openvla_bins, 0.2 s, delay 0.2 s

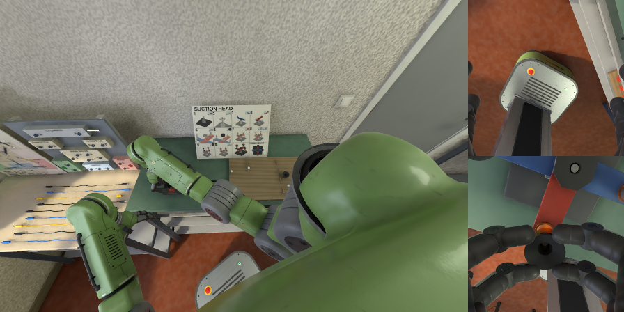R -294 135 709, 0 62 79, 92 -31 25, 13, tips 18 -16 130, 18 13 130, -18 12 130, -18 -13 129. L -387 305 620, 0 62 78, 44 -70 56, 126, tips 18 74 147, 18 -74 147, -18 -74 147, -18 74 147. Base. Head -35 52. Camera 746, 0 -62 -79

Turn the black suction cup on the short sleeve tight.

128 128 128 128 181 195 0 128 128 128 128 128 128 128 128 128 128 128 128 128 128 128 128 128 128 255 128 128 128 128 128 128 128 128 128 128 128 128 128 128 128 128 128
